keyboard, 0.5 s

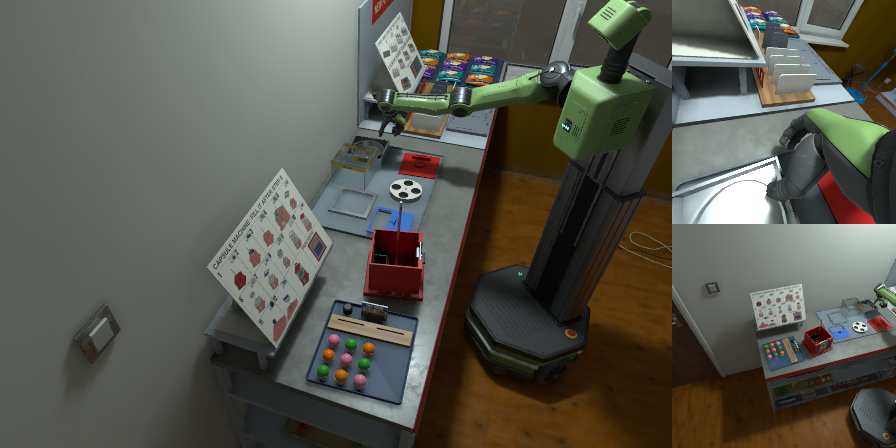R 204 1115 1808, -31 94 11, 84 22 49, 60, tips 15 9 124, 24 84 125, 7 84 125, -10 40 66. Base. Camera 1210, -1 67 74, 100 2 0

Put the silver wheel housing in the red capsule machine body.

> f16
